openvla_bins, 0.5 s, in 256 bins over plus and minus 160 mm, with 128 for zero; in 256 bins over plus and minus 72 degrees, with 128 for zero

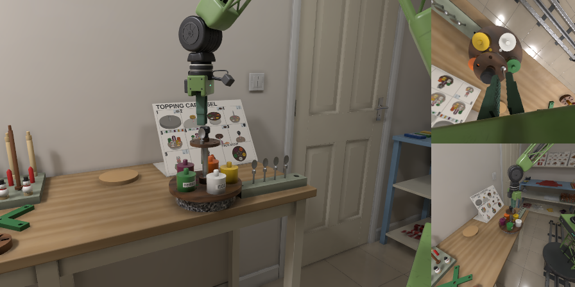R -38 -50 814, 0 97 24, -20 23 -95, 13. Base. Camera 376, 0 -97 -23

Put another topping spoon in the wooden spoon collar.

186 118 156 128 100 122 64 128 128 128
